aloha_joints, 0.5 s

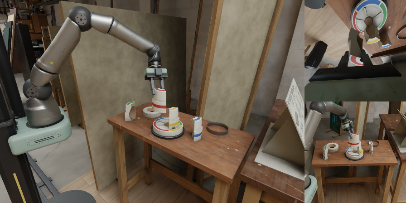R joints 27 32 12 88 -39 70 105, 533 -277 234, -20 -45 -87, 96 -26 -8, 38. Torso joints 520. Base. Camera 27 -936 502, 54 76 -36, 81 -58 0
[0.469, 0.565, 0.218, 1.529, -0.677, 1.221, 1.831, 0.34, 0.520, 0.000, 0.000, 0.000]

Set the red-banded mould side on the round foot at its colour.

[0.431, 0.733, 0.174, 1.480, -0.684, 1.160, 1.968, 0.25, 0.520, 0.000, 0.000, 0.000]
